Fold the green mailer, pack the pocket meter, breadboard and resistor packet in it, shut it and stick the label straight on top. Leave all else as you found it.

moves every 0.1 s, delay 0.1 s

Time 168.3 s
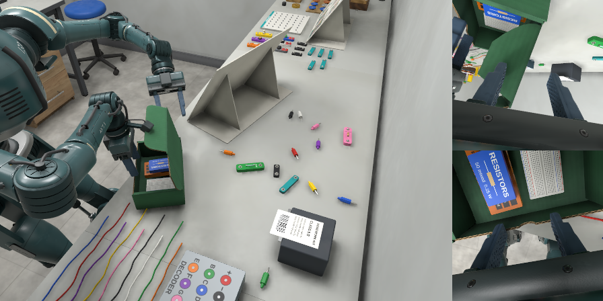C543 R436676420516599503513500401059e424613344 L460657448520559422597500525056e400628550

L510504474493508499500
L511504477494507499500
L508502486496504499500
hold
hold
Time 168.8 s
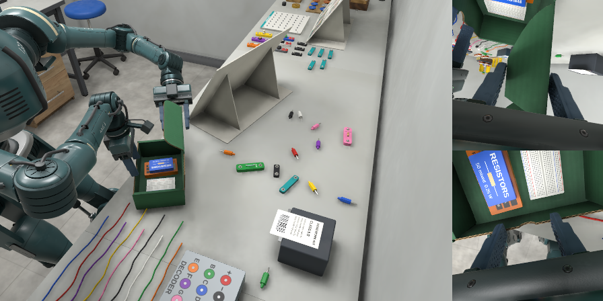C543 R436676420516599503513500401059e425613344 L463659437511550414599500513056e407636541

L501501500
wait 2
L501501500500500500460
L501501500500500500460
L501501500500500500460
L502501500500500500460
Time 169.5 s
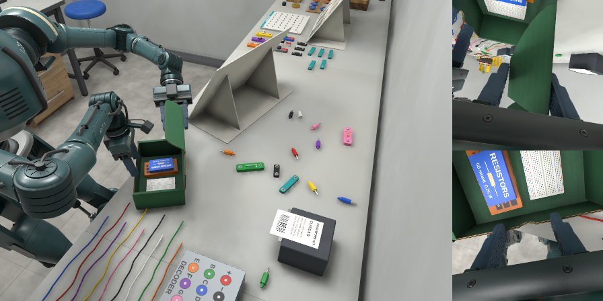C543 R436676420516599503513500401059e425613344 L463659437512550414599500513044e407636541

L501501500500500500490
L501501500500500500490
L500500500500499500475
hold
L500501500500500500500
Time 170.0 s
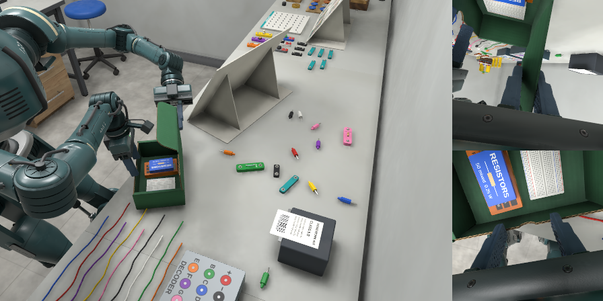C543 R436676420516599503513500401059e425613344 L464659437512550414599500514009e407636541

hold
hold
hold
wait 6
L501500500500499501540
L501500500500499501540
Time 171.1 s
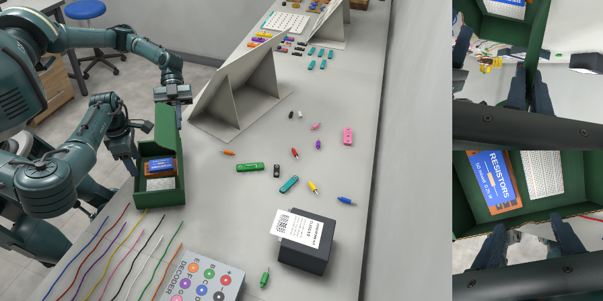C543 R436676420516599503514500401059e424613344 L464659438511550414599499513007e407636541

L501500500500499501540
L501501500500499500540
L501501500500499500534
hold
hold
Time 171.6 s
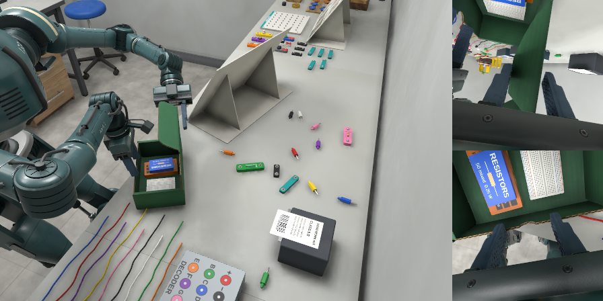C543 R436676420516599503514500401059e424613344 L463659438512550414599500514046e407636541

hold
hold
hold
L500497510500498500500
L497492528501494500500e482487521
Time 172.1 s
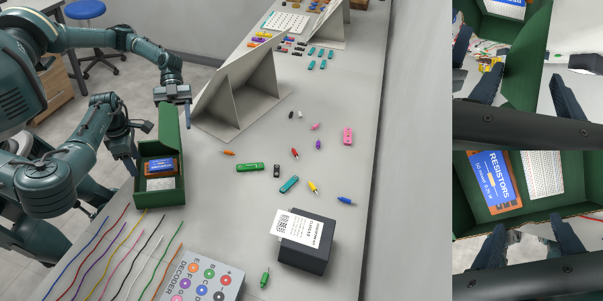C543 R436676420516599503514500401059e425613344 L463658439513550414599500515062e406635542

L487490540502490501500e468480533
L472492538502487501500
R500499495501502503500 L456500524502488501500
R500486488503506506500 L446508506501492500500
R505477474508514511500 L447513490506504497500
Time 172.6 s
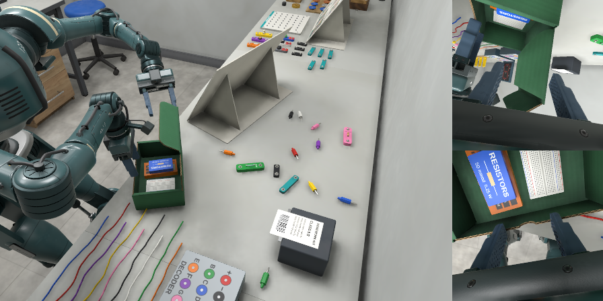C543 R436674418512599504510502401059e423613341 L447657453528553420594500533062e387626558

R510477459513523518500 L456514480515518492500
R515482448517529523500 L470513475522529488500
R516485445518531524500 L480512474525533486500e547504473
R518484448517531524500 L486511475525534486500e553499465
R522484453517531524500 L488510476525534486500e554494458
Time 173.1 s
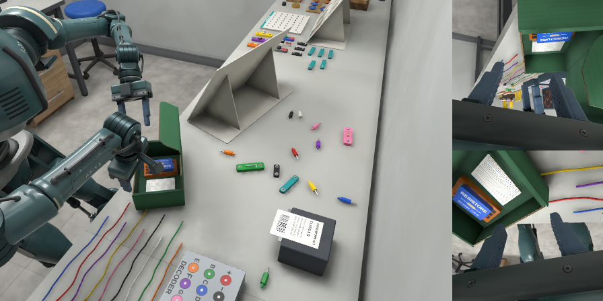C543 R443664392484593533457524413059e405615316 L431663442507575435595476482062e402627549

R532483462518531524500 L491509476526535486500
R543483475518531524500 L495509475526534485500
R551481484517531524500 L501508474526534485500
R554481488517530524500e519504518 L505508473525534486500
R557484493516529522500 L507508473525533486500
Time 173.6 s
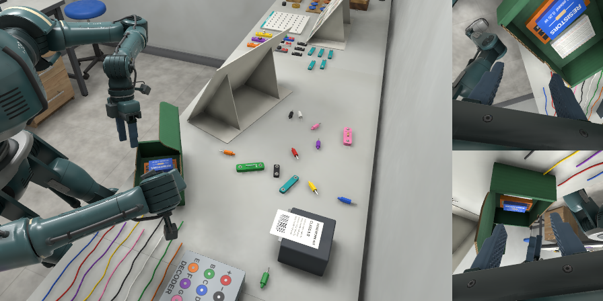C543 R465654379478566572410515459059e405618317 L429668429501596474556478420062e427620518

R560488501514526519500 L508510473525533486500
R552498513510519514500 L509513477521528487500
R537510527505510507500 L508517485514519491500
R519518536 L506519492508511495500e502501479
R506519536 L505520497e500505490
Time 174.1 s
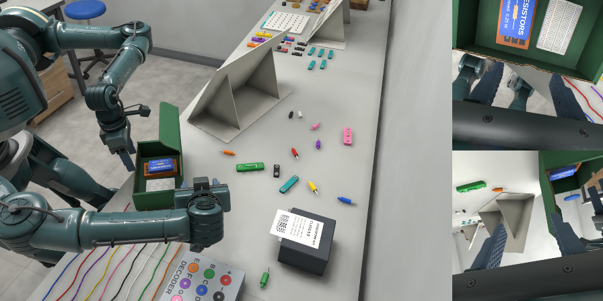C543 R487655386488550586401500487059e419623335 L433675419515599502514500401062e433615493

R499515526 L503516499e500504500
Le500502502
R499504503 L500506501
R502500499500500500500
hold
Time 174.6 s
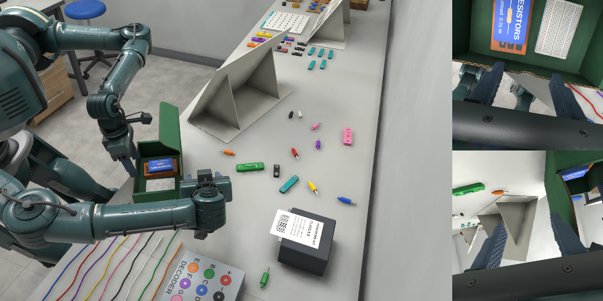C543 R487659393488550586401500487059e419625336 L434678418516599502513500401061e433615492

hold
R495501497
R489502495
R486502493
R486501495
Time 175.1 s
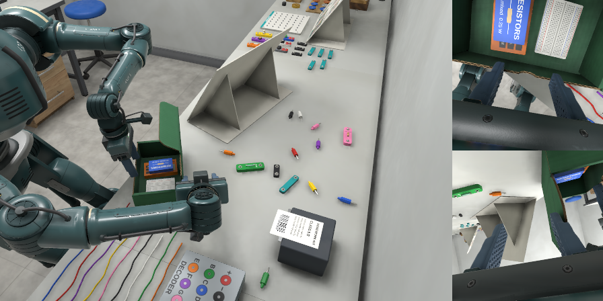C543 R484659392488550586401500486059e417625333 L434678418516599502513500401061e433615492

R486500497e488497483
R484500499
R482500504
R479501510
R480500517 L501505501
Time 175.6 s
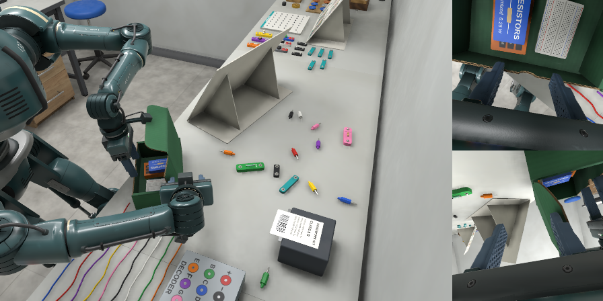C543 R476659391489550586401501487059e411625324 L434678418516599502513500401061e433615492

R483500523
R489500528
R494500530
R499500530
R502500526
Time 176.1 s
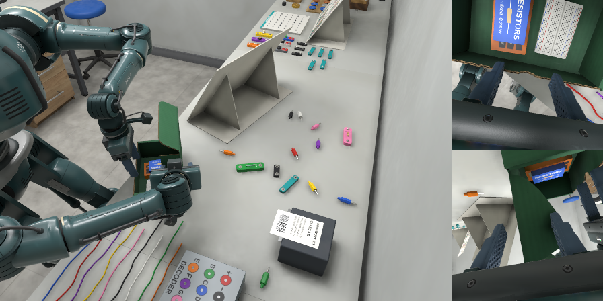C543 R469659403488550586401500486059e409626322 L434678419516599502514500401061e433615492

R503500516
hold
hold
hold
hold
